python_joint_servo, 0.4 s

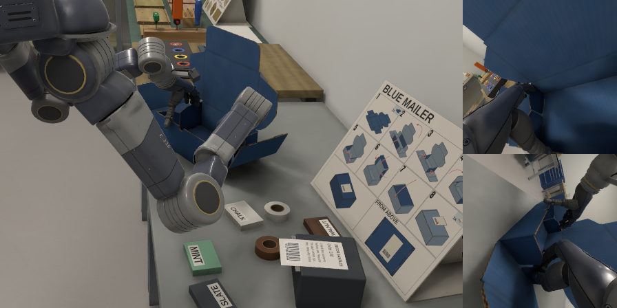R joints 48 42 -68 87 68 -61 -80, 554 -117 45, 52 5 -86, 2 100 7, 0, tips 14 39 123, 23 51 124, 7 51 124, -10 43 56, -22 41 51. L joints 9 36 -51 95 -9 -98 60, 526 80 68, 6 3 -100, -92 -38 -7, 96, tips 15 31 111, 21 -124 112, 4 -126 111, -12 -123 111, -28 -118 92. Torso joints 552. Base. Camera -312 -978 649, 62 64 -45, 74 -67 7
right.servo_j([0.834, 0.727, -1.178, 1.518, 1.183, -1.061, -1.394])
right.gripper.move(0.000)
right.move_thumb(0.014, 0.039, 0.123)
right.move_index(0.023, 0.051, 0.124)
right.move_middle(0.007, 0.051, 0.124)
right.move_ring(-0.010, 0.043, 0.056)
right.move_little(-0.022, 0.041, 0.051)
left.servo_j([0.165, 0.620, -0.884, 1.655, -0.157, -1.716, 1.041])
left.gripper.move(0.096)
left.move_thumb(0.015, 0.031, 0.111)
left.move_index(0.021, -0.124, 0.112)
left.move_middle(0.004, -0.126, 0.111)
left.move_ring(-0.012, -0.123, 0.111)
left.move_little(-0.028, -0.118, 0.092)
torso.move(0.552)
base.move(0.000, 0.000, 0.000)

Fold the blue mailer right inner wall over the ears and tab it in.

right.servo_j([0.830, 0.731, -1.177, 1.504, 1.188, -1.067, -1.394])
right.move_thumb(0.014, 0.036, 0.124)
right.move_index(0.023, 0.053, 0.124)
right.move_middle(0.007, 0.053, 0.124)
right.move_little(-0.021, 0.041, 0.052)
left.servo_j([0.164, 0.623, -0.875, 1.639, -0.135, -1.714, 1.035])
left.move_thumb(0.015, 0.027, 0.114)
left.move_index(0.021, -0.121, 0.114)
left.move_middle(0.004, -0.126, 0.112)
left.move_ring(-0.013, -0.120, 0.113)
left.move_little(-0.028, -0.117, 0.093)
